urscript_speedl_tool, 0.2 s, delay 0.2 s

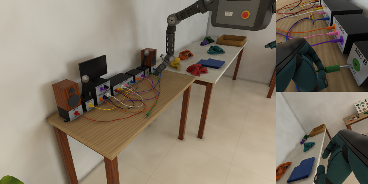R 1009 358 1467, -51 44 74, 77 -15 63, 9, tips 18 30 106, 18 64 108, 7 43 75, -10 40 66. L 154 693 1705, -45 85 29, 48 -4 87, 0, tips 17 -37 107, 19 -53 108, 7 -45 65, -10 -42 58. Base. Camera 726, 0 46 89, 100 1 0

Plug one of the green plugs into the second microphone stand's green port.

speedl(in_tool([0.000, 0.000, 0.000, 0.00, 0.00, 0.00]), a=5) # right
rq_move(231) # right
set_thumb([0.000, 0.000, 0.000]) # right
set_index([0.000, 0.000, 0.000]) # right
set_middle([0.000, 0.000, 0.000]) # right
set_ring([0.000, 0.000, 0.000]) # right
speedl(in_tool([0.001, -0.002, 0.000, 0.00, 0.00, 0.00]), a=5) # left
rq_move(255) # left
set_thumb([0.000, 0.000, 0.000]) # left
set_index([0.000, 0.000, 0.000]) # left
set_middle([0.000, 0.000, 0.000]) # left
set_ring([0.000, 0.000, 0.005]) # left
set_base([0.000, 0.000, 0.00])
